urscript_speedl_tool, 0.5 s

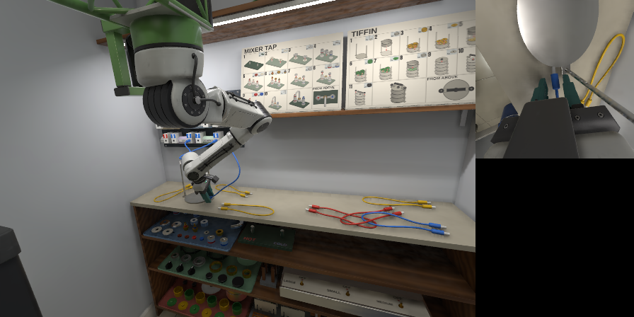R -172 446 975, 20 91 36, 23 -40 89, 33. Base. Camera 476, -2 26 97, 100 7 0

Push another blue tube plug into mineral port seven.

speedl(in_tool([0.000, 0.000, 0.000, 0.00, 0.00, 0.00]), a=5)
rq_move(255)
set_base([0.000, 0.000, 0.000])
